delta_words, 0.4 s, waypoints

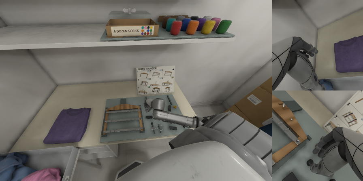R 106 717 463, 0 100 0, -35 0 94, 25, tips 15 30 134, 26 71 135, 7 72 135, -11 43 71. L -606 364 93, 0 100 0, 48 0 -88, 104, tips 9 10 133, 25 -112 135, 6 -113 135, -11 -113 131. Base. Head -29 46. Camera 1535, 0 72 70, 100 0 0

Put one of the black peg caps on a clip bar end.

R down 27 near 1 close 14t502508500i500491500m500493500r500500499 L right 0 tipaway 0 B500500500 E502500
